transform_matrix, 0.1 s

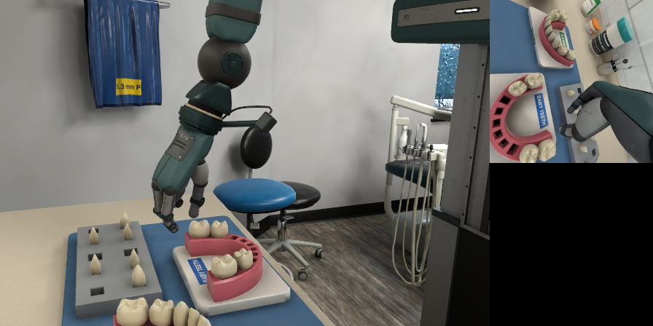R 543 2 1006, -11 -35 -93, 83 48 -28, 13, tips 15 27 124, 15 67 125, 6 43 74. Base. Camera 660 630 1248, -31 -92 -24, -95 32 1
matrix: -0.543 0.832 -0.114 0.543 0.805 0.478 -0.351 0.002 -0.237 -0.283 -0.929 1.006; gripper: 0.013; thumb: 0.015 0.027 0.124; index: 0.015 0.067 0.125; middle: 0.006 0.043 0.074
base: 0.000 0.000 0.000

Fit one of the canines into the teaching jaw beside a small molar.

matrix: -0.424 0.893 -0.152 0.565 0.888 0.376 -0.264 0.014 -0.179 -0.247 -0.952 1.003; index: 0.015 0.066 0.125; middle: 0.006 0.043 0.075
